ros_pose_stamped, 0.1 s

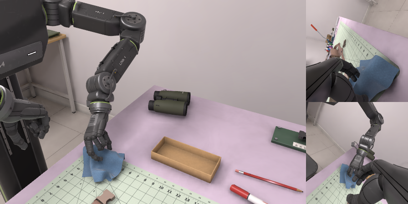R 461 -224 214, 0 0 -100, -6 100 0, 26, tips 13 20 105, 20 58 105, 6 59 105, -8 34 55, -18 32 50. L 479 -38 35, 44 1 -90, -1 100 0, 36, tips 12 -15 104, 20 -64 106, 5 -64 105, -8 -34 56, -18 -32 50. Base. Camera 891 -463 560, -42 74 -52, 87 50 0
right_pose: {position: {x: 0.4608, y: -0.2243, z: 0.2139}, orientation: {x: -0.032, y: 1.000, z: 0.000, w: 0.000}}
right_gripper: {position: 0.0261}
right_thumb: {thumb_x: 0.0126, thumb_y: 0.0200, thumb_z: 0.1046}
right_index: {index_x: 0.0196, index_y: 0.0584, index_z: 0.1052}
right_middle: {middle_x: 0.0058, middle_y: 0.0591, middle_z: 0.1054}
right_ring: {ring_x: -0.0081, ring_y: 0.0338, ring_z: 0.0554}
right_little: {little_x: -0.0183, little_y: 0.0324, little_z: 0.0497}
left_pose: {position: {x: 0.4787, y: -0.0375, z: 0.0350}, orientation: {x: -0.006, y: 0.974, z: 0.001, w: 0.225}}
left_gripper: {position: 0.0362}
left_thumb: {thumb_x: 0.0123, thumb_y: -0.0150, thumb_z: 0.1043}
left_index: {index_x: 0.0196, index_y: -0.0638, index_z: 0.1056}
left_middle: {middle_x: 0.0053, middle_y: -0.0639, middle_z: 0.1053}
left_ring: {ring_x: -0.0085, ring_y: -0.0336, ring_z: 0.0556}
left_little: {little_x: -0.0177, little_y: -0.0323, little_z: 0.0497}
base: {forward: 0.0000, left: 0.0000, turn_left: 0.000}

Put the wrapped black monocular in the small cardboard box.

right_gripper: {position: 0.0266}
right_thumb: {thumb_x: 0.0127, thumb_y: 0.0202, thumb_z: 0.1046}
right_index: {index_x: 0.0195, index_y: 0.0585, index_z: 0.1052}
right_middle: {middle_x: 0.0057, middle_y: 0.0596, middle_z: 0.1055}
right_ring: {ring_x: -0.0081, ring_y: 0.0341, ring_z: 0.0547}
right_little: {little_x: -0.0181, little_y: 0.0329, little_z: 0.0492}
left_pose: {position: {x: 0.4780, y: -0.0371, z: 0.0280}, orientation: {x: -0.007, y: 0.974, z: 0.001, w: 0.225}}
left_gripper: {position: 0.0367}
left_thumb: {thumb_x: 0.0124, thumb_y: -0.0153, thumb_z: 0.1043}
left_index: {index_x: 0.0195, index_y: -0.0639, index_z: 0.1056}
left_middle: {middle_x: 0.0053, middle_y: -0.0645, middle_z: 0.1052}
left_ring: {ring_x: -0.0085, ring_y: -0.0335, ring_z: 0.0556}
left_little: {little_x: -0.0174, little_y: -0.0324, little_z: 0.0497}
base: {forward: 0.0000, left: -0.0002, turn_left: 0.000}
